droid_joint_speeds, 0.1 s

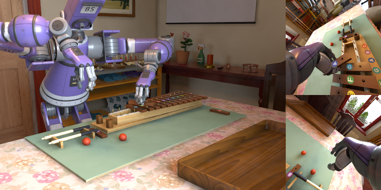R joints 145 52 -99 110 79 -66 47, 559 -151 243, 0 0 -100, 96 27 0, 36, tips 15 21 125, 23 73 126, 6 73 125, -10 40 66. L joints 131 73 -106 129 84 -45 3, 436 172 116, 0 0 -100, -60 80 0, 24, tips 15 -27 124, 23 -66 125, 6 -66 125, -10 -43 55. Torso joints 330. Base. Camera 1517 -529 448, -82 53 -23, 55 84 0

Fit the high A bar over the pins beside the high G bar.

[0.00, 0.00, 0.00, 0.00, 0.00, 0.00, 0.00, 0.62, 0.000, 0.000, 0.000, 0.000, 0.000, 0.000, 0.000, 0.000, 0.000, 0.000, 0.000, 0.000, -0.04, -0.17, 0.10, 0.00, 0.51, -0.07, -0.76, 0.91, 0.000, 0.000, 0.000, 0.000, 0.000, 0.000, 0.000, 0.000, 0.000, 0.000, 0.000, 0.000, 0.000, 0.000, 0.000, 0.00]
